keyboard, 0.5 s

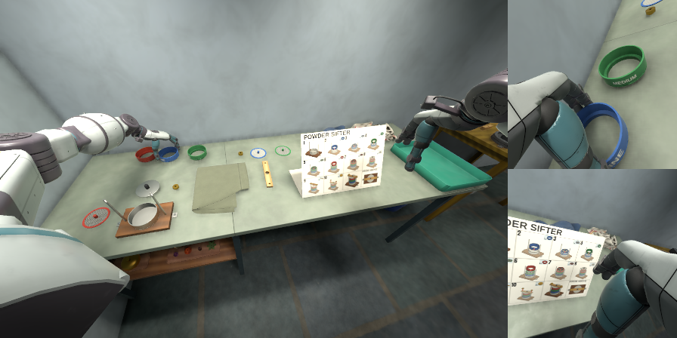R 474 330 413, 0 100 0, 42 0 91, 119, tips 21 -14 152, 30 130 154, 6 130 155. L -509 631 782, 0 100 0, -65 0 -76, 103, tips 22 4 153, 30 -120 154, 6 -120 154. Base. Head 25 45. Camera 669, 0 70 71, 100 0 0

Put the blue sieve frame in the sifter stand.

L> d3 r63 s33 q4 x15 index 0 1 -1
